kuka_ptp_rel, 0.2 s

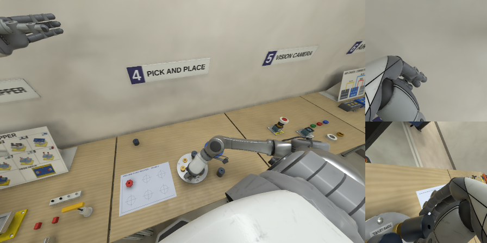R joints 0 62 -36 115 -94 49 85, 344 -220 81, 32 11 -94, -34 94 0, 33, tips 15 26 134, 25 76 135, 6 74 135, -11 46 60. L joints 58 47 -20 109 76 -37 99, 695 76 713, -6 -99 9, -100 7 1, 104, tips 9 10 133, 25 -112 135, 7 -113 135, -11 -113 131. Torso joints 899. Camera 126 -41 760, 61 -35 -71, -49 -87 0

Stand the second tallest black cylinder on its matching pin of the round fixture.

R: PTP_REL {A1 -0.20, A2 -0.41, A3 -0.27, A4 -0.71, A5 -0.05, A6 -0.24, A7 -0.76}
R: GRIP(17.9)
